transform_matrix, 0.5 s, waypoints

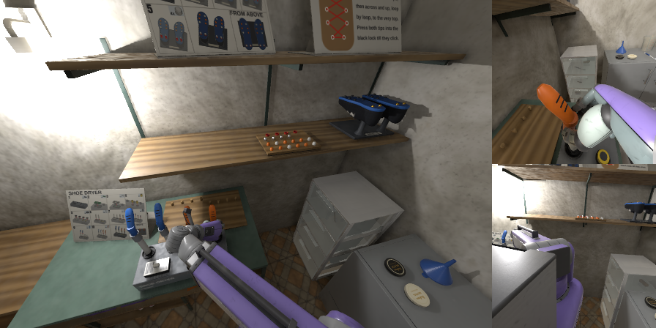R 482 335 247, 66 18 -73, 15 -98 -10, 19, tips 15 28 122, 24 63 123, 6 62 123, -7 29 64, -17 31 56. Base. Camera 42 175 922, 80 2 -60, 3 -100 0
matrix: 0.735 0.147 0.662 0.482 0.038 -0.984 0.176 0.335 0.677 -0.104 -0.728 0.247; gripper: 0.019; thumb: 0.015 0.028 0.122; index: 0.024 0.063 0.123; middle: 0.006 0.062 0.123; ring: -0.007 0.029 0.064; little: -0.017 0.031 0.056
base: 0.000 0.000 0.000

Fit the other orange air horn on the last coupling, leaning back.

matrix: 0.774 -0.102 0.625 0.485 -0.154 -0.988 0.029 0.338 0.615 -0.119 -0.780 0.247; gripper: 0.005; thumb: 0.017 0.042 0.118; index: 0.023 0.058 0.122; middle: 0.006 0.058 0.121; ring: -0.008 0.029 0.064; little: -0.017 0.031 0.057
